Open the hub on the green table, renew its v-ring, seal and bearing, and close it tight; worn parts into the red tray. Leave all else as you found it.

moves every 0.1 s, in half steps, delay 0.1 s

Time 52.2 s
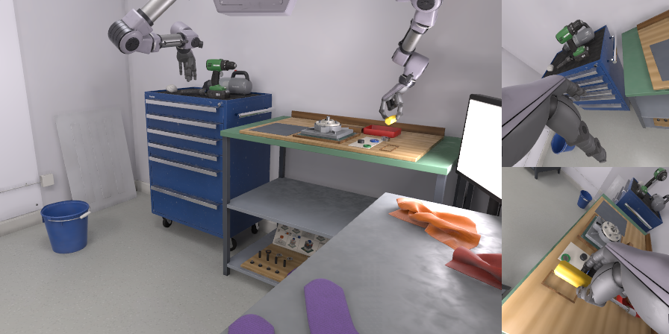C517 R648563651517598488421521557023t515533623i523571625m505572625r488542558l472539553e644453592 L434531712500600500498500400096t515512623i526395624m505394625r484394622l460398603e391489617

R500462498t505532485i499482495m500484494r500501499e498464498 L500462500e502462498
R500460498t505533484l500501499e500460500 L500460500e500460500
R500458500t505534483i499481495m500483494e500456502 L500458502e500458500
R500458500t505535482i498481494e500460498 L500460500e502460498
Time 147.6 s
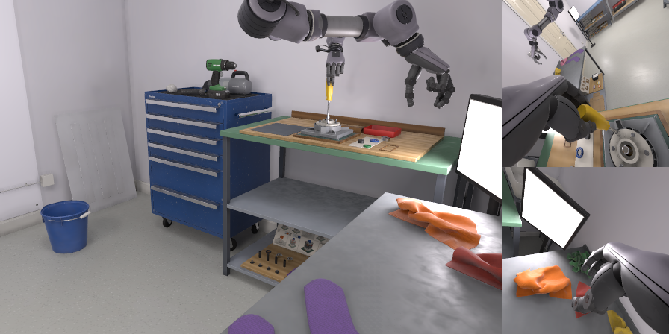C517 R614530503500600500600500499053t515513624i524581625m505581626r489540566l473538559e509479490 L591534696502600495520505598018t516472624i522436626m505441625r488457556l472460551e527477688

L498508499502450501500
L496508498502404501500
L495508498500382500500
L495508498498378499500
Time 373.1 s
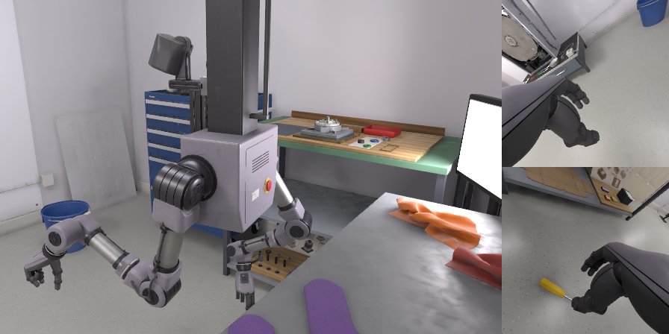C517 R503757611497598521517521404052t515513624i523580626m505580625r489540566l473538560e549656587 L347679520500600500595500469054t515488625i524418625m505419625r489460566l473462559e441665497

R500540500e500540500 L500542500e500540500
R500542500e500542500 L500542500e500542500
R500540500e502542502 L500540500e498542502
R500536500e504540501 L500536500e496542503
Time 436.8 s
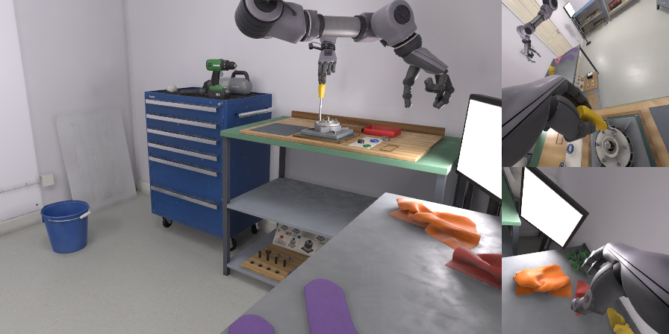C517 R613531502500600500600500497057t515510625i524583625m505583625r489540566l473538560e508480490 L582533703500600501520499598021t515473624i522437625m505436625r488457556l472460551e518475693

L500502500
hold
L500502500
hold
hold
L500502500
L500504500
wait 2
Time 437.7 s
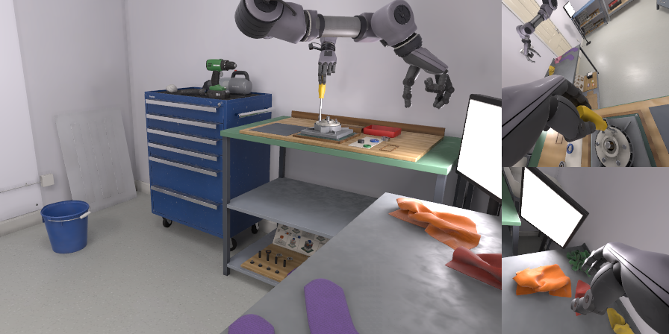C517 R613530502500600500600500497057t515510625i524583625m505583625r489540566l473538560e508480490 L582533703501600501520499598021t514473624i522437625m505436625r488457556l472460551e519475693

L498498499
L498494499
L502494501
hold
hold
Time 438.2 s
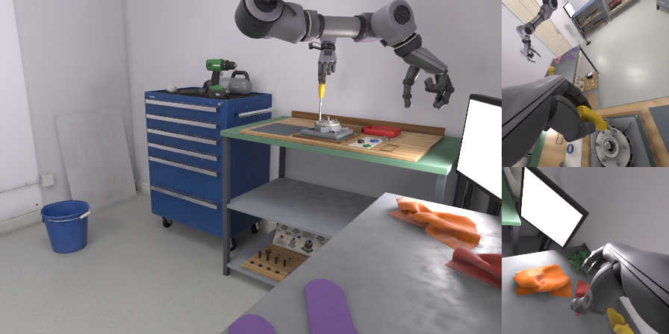C517 R613531502500600500600500497057t515510625i524583625m505583625r489540566l473538560e508480490 L582532703500600501520499598021t514473624i522437625m505436625r488457556l472460551e518475693

L500500500
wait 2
L500502500498500499500
L497504501
L497506501
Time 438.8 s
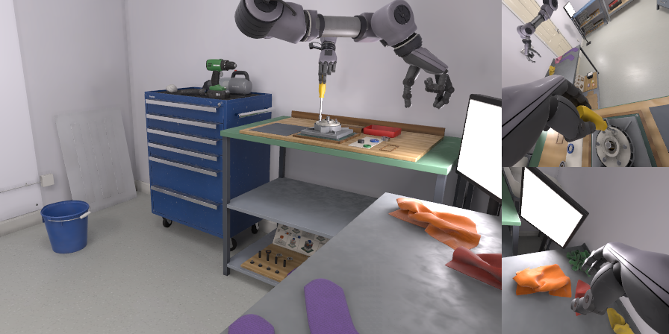C517 R613530502500600500600500497057t515510625i524583625m505583625r489540566l473538560e508480490 L582533703501600500520499598021t514473624i522437625m505436625r488457556l472460551e519475693

L498506499500492500500
L501504498500450500500
L498504499500404500500
L496504500500382500500
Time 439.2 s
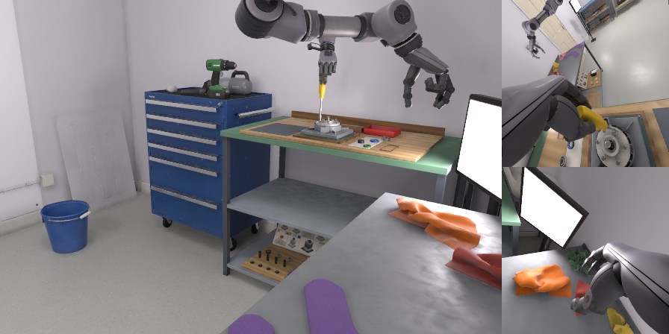C517 R613530502500600500600500497057t515510625i524583625m505583625r489540566l473538560e508480490 L583533703501600501506499600021t514473624i522437625m505436625r488457556l472460551e515474696

L498504499498378499500
L499504497499384497500
L499504497499390497500
L499504497499392497500
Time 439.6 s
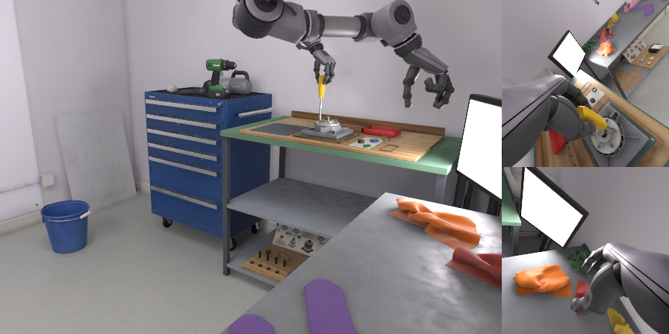C517 R613531502500600500600500498057t515510625i524583625m505583625r489540566l473538560e508480490 L583533703499600501429498570021t514473625i522437625m505436625r488457556l472460551e491466703

L501504498501394498500
L500504496501392498500
L502504496501386498500
L500504500503378499500
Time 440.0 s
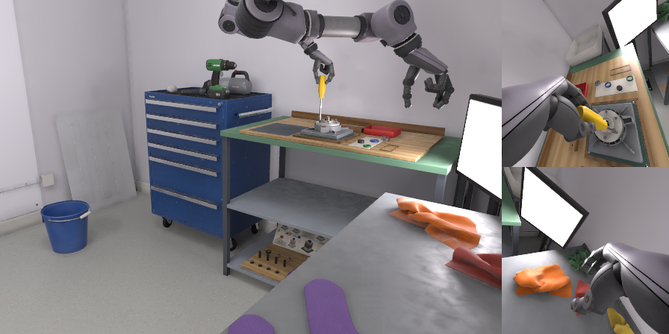C517 R613531502500600500600500497057t515510625i524583625m505583625r489540566l473538560e507480490 L583533703499600500400499500021t514473625i522437625m505436625r488457556l472460551e480472692

L500504500503378499500
L500504500502376501500
L500504500502376501500
L500504500504378502500
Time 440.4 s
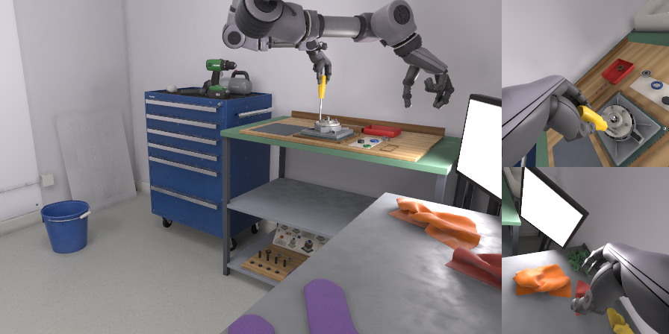C517 R613531502500600500600500497057t515510625i524583625m505583625r489540566l473538560e507480490 L583533704500600499438499422021t514473625i522437625m505436625r488457556l472460551e488488666

L499504497503376503500
L499504497501376503500
L498504499501376503500
L498504499503402503500
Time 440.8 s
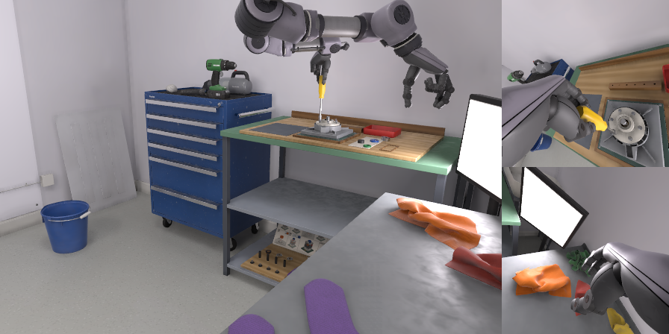C517 R613530502500600500600500497057t515510625i524583625m505583625r489540566l473538560e507480490 L583533704500600499522498403021t514473625i522437625m505436625r488457556l472460551e511492654

L498504499503446503500
hold
hold
hold
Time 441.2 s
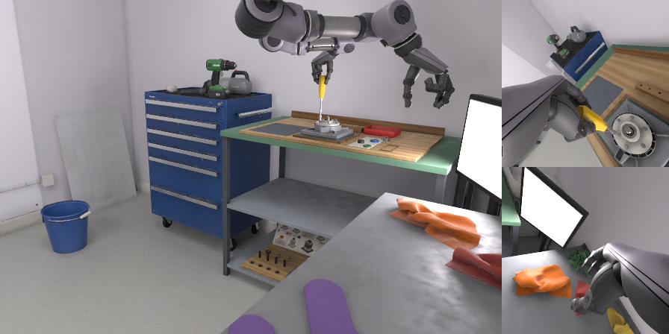C517 R613531502500600500600500497057t515510625i524583625m505583625r489540566l473538560e507480490 L583533704500600500563500422021t514473625i522437625m505436625r488457556l472460551e522490655

hold
L498498499
L498494499
L500492500500500500500
L499492502500508500500
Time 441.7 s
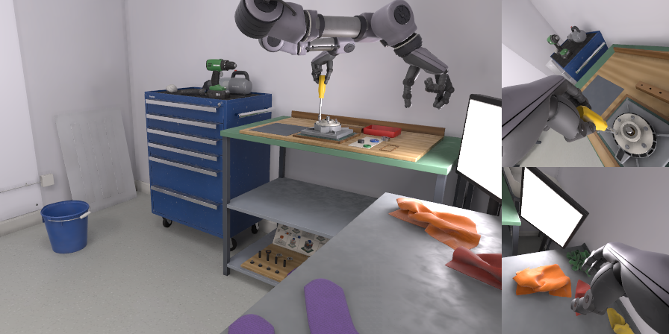C517 R613531502500600500600500497057t515510625i524583625m505583625r489540566l473538560e508480490 L582533703500600500563500422021t515473625i522437625m505436625r488457556l472460551e522490655

L498494505500548500500
L494498508500594500500
L493500512500616500500
L494500513500622500500
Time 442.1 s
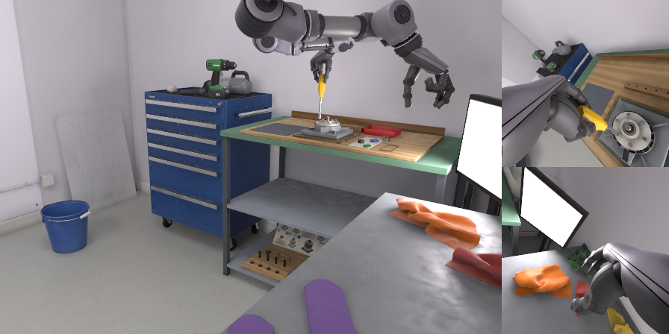C517 R613530502500600500600500497057t515510625i524583625m505583625r489540566l473538560e508480490 L582532704499600499533499405021t515473625i522437625m505436625r488457556l472460551e513491655

L498498514501622498500
L499498513499624497500
L499498513499624497500
L501498513499624497500
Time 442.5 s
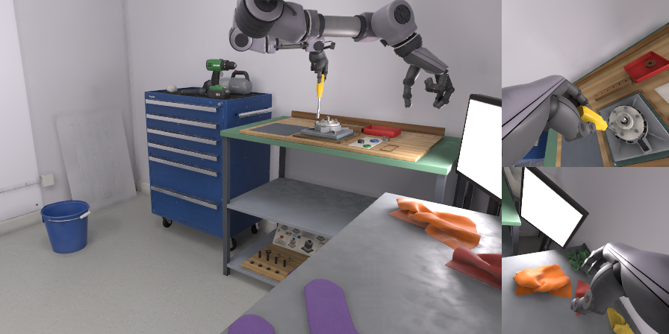C517 R613530502500600500600500498057t515510625i524583625m505583625r489540566l473538560e508480490 L581532707498600500447499415021t515473625i522437625m505436625r488457556l472460551e489488667

L501498512499618497500
L503496512496614498500
L504496511496604498500
L504498511496596498500
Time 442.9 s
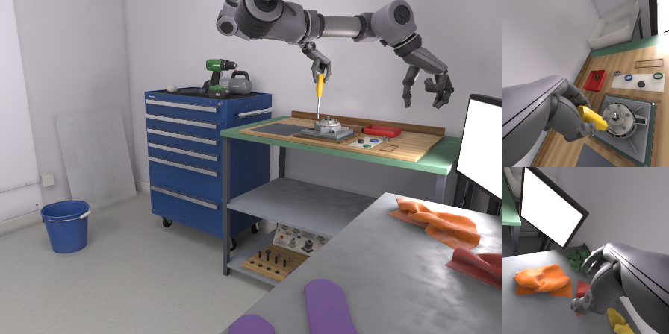C517 R612531502500600500600500498057t515510625i524583625m505583625r489540566l473538560e508480490 L581532710498600502401499486021t515473625i522437625m505436625r488457556l472460551e479470694

L504498511498594499500
L506496511498596499500
L509496510498600499500
L509496509497608501500
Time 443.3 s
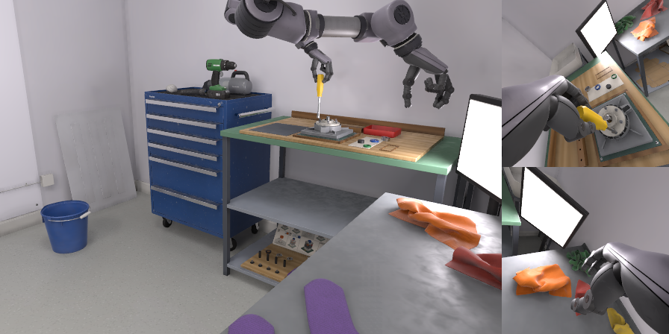C517 R613531502500600500600500497057t515510625i524583625m505583625r489540566l473538560e508480490 L582532712499600502415498553021t515473625i522437625m505436625r488457556l472460551e488460708

L512496507497616501500
L509498504497618501500
L504500502497620503500
L502500496497590503500
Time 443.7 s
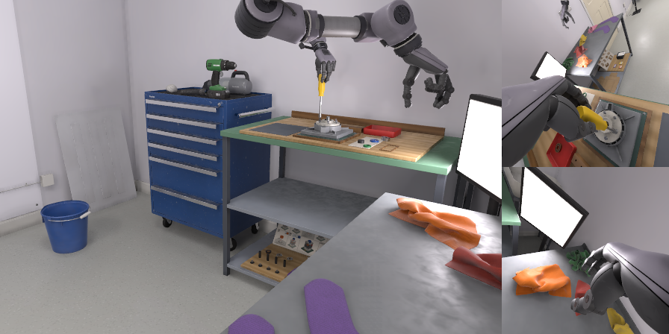C517 R613531502500600500600500497057t515510625i524583625m505583625r489540566l473538560e507480490 L584532714502600502480499598021t515473625i522437625m505436625r488457556l472460551e511468702

L502498496498542504500
hold
L500498500
hold
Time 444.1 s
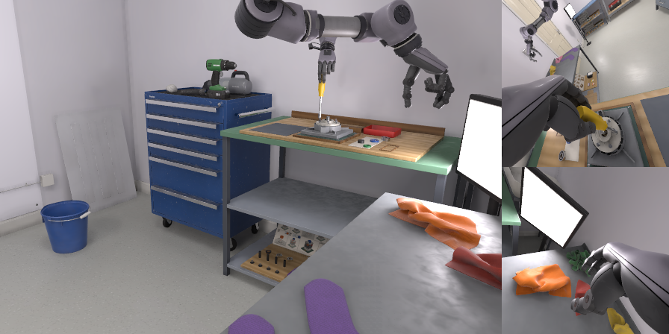C517 R613531502500600500600500497057t515510625i524583625m505583625r489540566l473538560e507480490 L584533714501600500520500598021t515473625i522437625m505436625r488457556l472460551e525471696

hold
hold
L501502498501500498500
L501506498
L498506499
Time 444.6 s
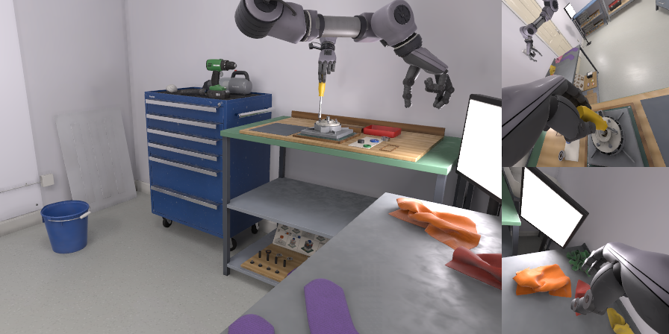C517 R613530502500600500600500497057t515510625i524583625m505583625r489540566l473538560e508480490 L584532714501600500520500598021t515473625i522437625m505436625r488457556l472460551e525471696

L498506499500492500500
L500504500502450501500
L500504500502404501500
L497504501500382500500
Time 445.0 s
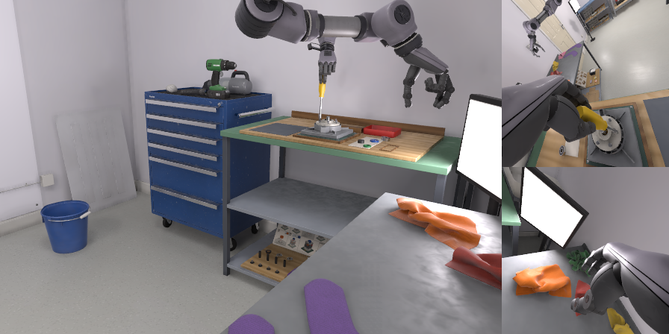C517 R613530502500600500600500497057t515510625i524583625m505583625r489540566l473538560e508480490 L584533713501600501506499600021t515473625i522437625m505436625r488457556l472460551e521471698

L498504499499378497500
L499504497499382497500
L499506497501392498500
L501504498501394498500
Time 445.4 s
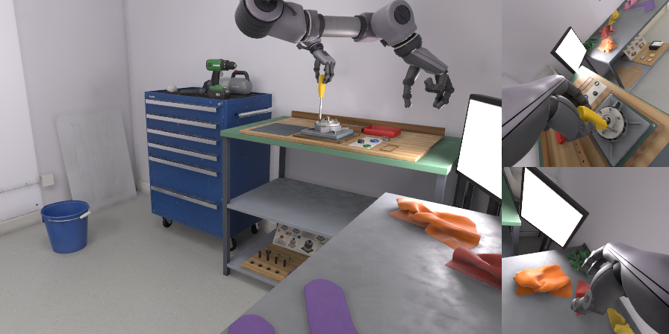C517 R613531502500600500600500498057t515510625i524583625m505583625r489540566l473538560e508480490 L584533714499600502429498570021t515473625i522437625m505436625r488457556l472460551e496464706

L499504497499400497500
L499504497501400498500
L501504498501394498500
L500504500503390499500
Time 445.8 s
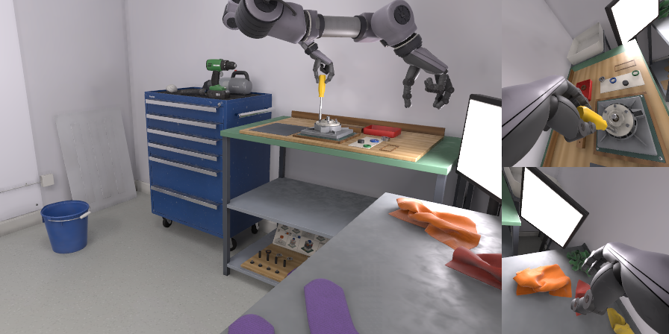C517 R613531502500600500600500497057t515510625i524583625m505583625r489540566l473538560e508480490 L584533714498600501400498503021t515473625i522437625m505436625r488457556l472460551e483468699

L497504501503382499500
L500504500503378499500
L500504500502376501500
L500504500501378503500
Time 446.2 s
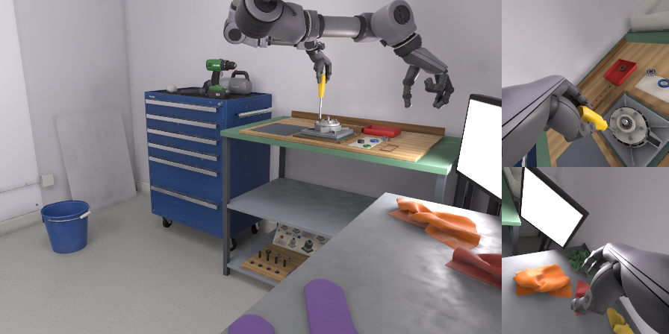C517 R613531502500600500600500497057t515510625i524583625m505583625r489540566l473538560e507480490 L584533714499600499431499428021t515473625i522437625m505436625r488457556l472460551e488483678

L498504499501376503500
L499504497503378503500
L499504497503376503500
L499504497501388503500
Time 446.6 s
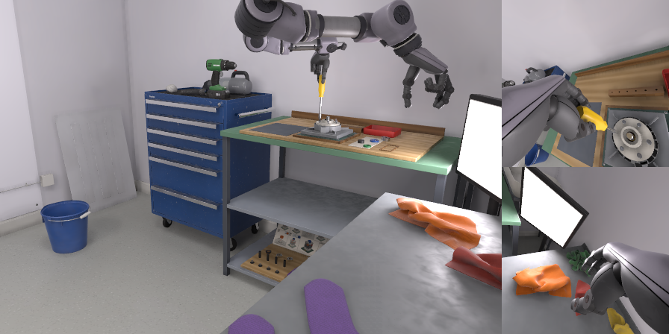C517 R613531502500600500600500497057t515510625i524583625m505583625r489540566l473538560e507480490 L584533714500600498514498401021t515473625i522437625m505436625r488457556l472460551e510490664

L496504498501424503500
hold
hold
hold
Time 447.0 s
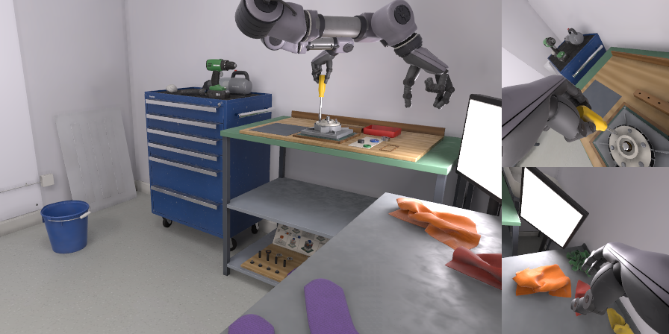C517 R613531502500600500600500497057t515510625i524583625m505583625r489540566l473538560e507480490 L584533714500600499563499422021t515473625i522437625m505436625r488457556l472460551e524488664

L501498498
L501494498
L500492500
L501490503500508500500
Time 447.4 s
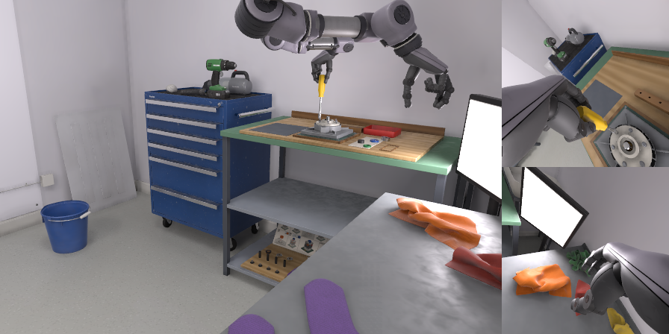C517 R613531502500600500600500497057t515510625i524583625m505583625r489540566l473538560e508480490 L584533714500600499563499422021t515473625i522437625m505436625r488457556l472460551e524488664

L504494506500548500500
L507500510500594500500
L506502511500618500500
L509498510500624500500
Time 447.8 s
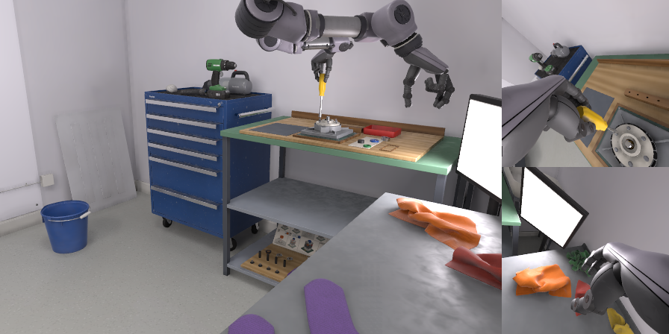C517 R613530502500600500600500497057t515510625i524583625m505583625r489540566l473538560e508480490 L585532715499600498533499406021t515473625i522437625m505436625r488457556l472460551e517489664

L510496511501622498500
L511498509499620497500t505461483i498522491
L512500507499624497500
L514498504499620497500
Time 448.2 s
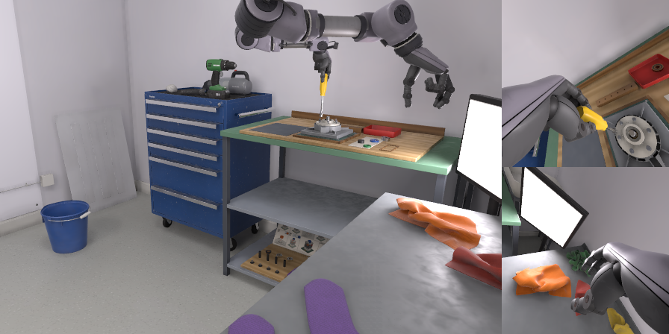C517 R613530502500600500600500498057t515510625i524583625m505583625r489540566l473538560e508480490 L587532717497600500447498416021t514473625i522437625m505436625r488457556l472460551e496486675

L512498503499616497500
L512496503499612497500
L512496503496604498500
L512498503496600498500
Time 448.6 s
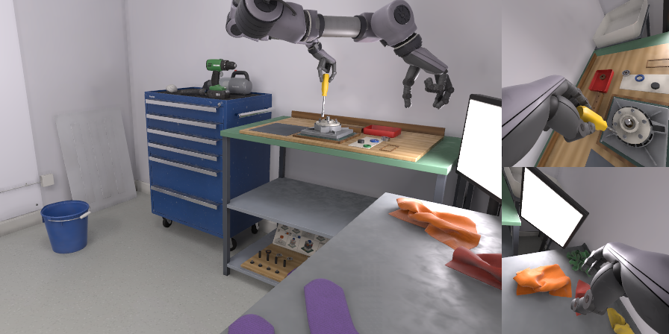C517 R612531502500600500600500497057t515510625i524583625m505583625r489540566l473538560e508480490 L589532718498600502401498484021t514473624i522437625m505436625r488457556l472460551e488473695

L512498503498598499500
L512496499498602499500
L514496498498610499500
L515496496497618501500
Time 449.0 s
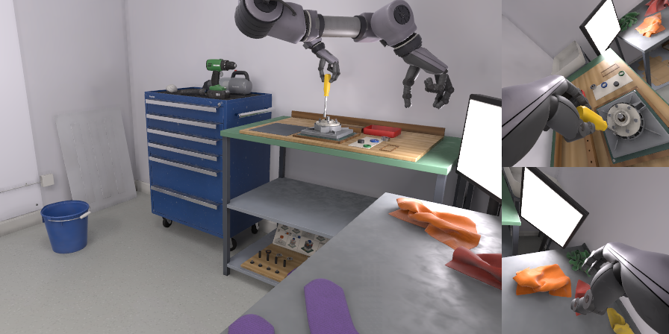C517 R613531502500600500600500497057t515510625i524583625m505583625r489540566l473538560e507480490 L591532718499600503416498554021t514473624i522437625m505436625r488457556l472460551e499466704

L514498493497620501500
L509498495497622501500
L503500497498614504500
L502498496498574504500t508461483i498522490
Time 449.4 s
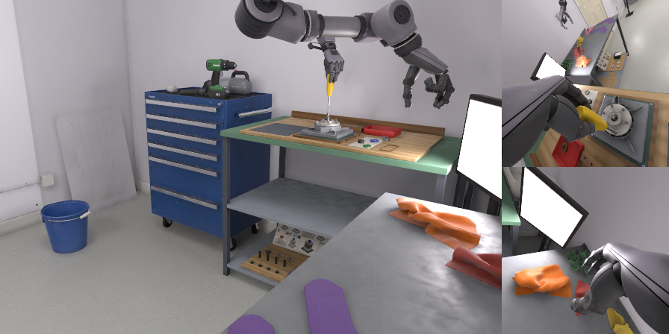C517 R613530502500600500600500497057t515510625i524583625m505583625r489540566l473538560e507480490 L594533718502600502487498599021t513473624i522437625m505436625r488457556l472460551e528468698

L502496496498528504500
hold
hold
L501500498
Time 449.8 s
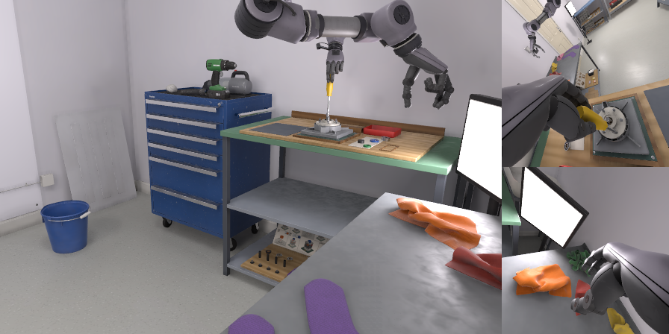C517 R613531502500600500600500497057t515510625i524583625m505583625r489540566l473538560e507480490 L594532718501600500520499598021t515473625i522437625m505437625r488457556l472460551e541466693

hold
hold
L500502500
L500504500
L498506499
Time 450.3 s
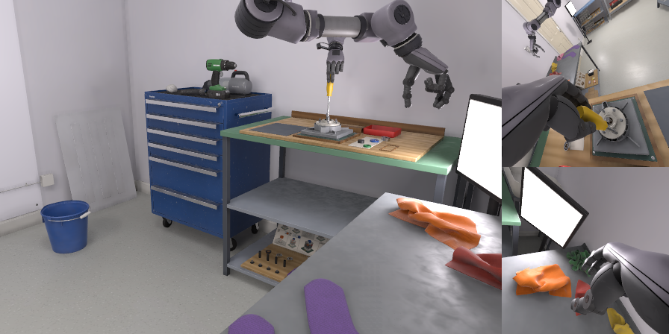C517 R613531502500600500600500497057t515510625i524583625m505583625r489540566l473538560e508480490 L594533718501600500520499598021t515473625i522437625m505437625r488457556l472460551e541466693

L498506499501492498500
L500506500501452498500
L499506502500406500500
L496504500500382500500
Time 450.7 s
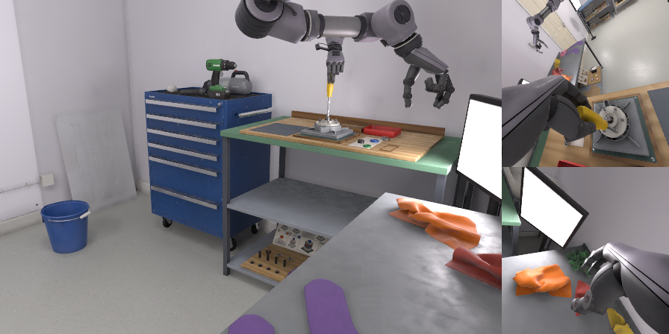C517 R613530502500600500600500497057t515510625i524583625m505583625r489540566l473538560e508480490 L594533717502600501506499600021t515473625i522437625m505437625r488457556l472460551e536468695

L497504497498378499500
L500504496499382497500
L501504498499384497500t505461483i498521491m500517492
L499504497499390497500
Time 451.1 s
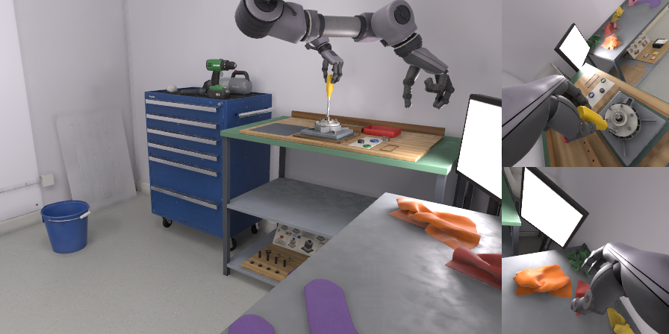C517 R613531502500600500600500498057t515510625i524583625m505583625r489540566l473538560e508480490 L594533718499600503428497569021t515473625i522438624m505437625r488457556l472460551e508469702

L499504497499394497500
L500504496501392498500
L501504498501390498500
L501504498503386499500
